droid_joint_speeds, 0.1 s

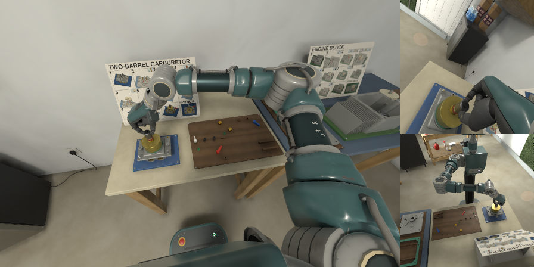R joints 94 24 -92 102 94 -51 -3, 474 129 152, 2 1 -100, 17 99 1, 9, tips 16 29 124, 16 63 125, 6 45 70, -10 42 62, -22 41 56. Torso joints 680. Base. Head -10 52. Camera 128 -15 546, 60 -11 -79, -17 -98 0

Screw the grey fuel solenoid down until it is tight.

[0.00, 0.00, 0.00, 0.00, 0.00, 0.00, 0.00, 0.89, -0.024, -0.122, 0.034, -0.015, 0.116, 0.032, 0.000, 0.000, 0.000, 0.000, 0.000, 0.000, 0.000, 0.000, 0.000, 0.000, 0.000, 0.000, 0.00, 0.00, 0.00]
